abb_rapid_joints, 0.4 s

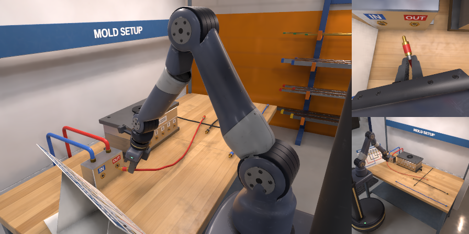R joints 7 40 102 10 18 -33, 533 -44 72, 36 1 -93, 29 -95 10, 10. Torso joints 588. Base. Camera 1 497 588, 48 -78 -39, -86 -52 -3
MoveAbsJ [6.8,39.7,101.8,9.9,17.9,-33.3], vmax, fine, tool0;
g_MoveTo 9.7;
Set_torso [587.7];
Set_base [0.0,0.0,0.0];

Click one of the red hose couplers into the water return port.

MoveAbsJ [5.4,41.3,101.6,8.1,14.6,-15.0], vmax, fine, tool0;
g_MoveTo 0.1;
Set_base [0.1,-0.1,0.0];
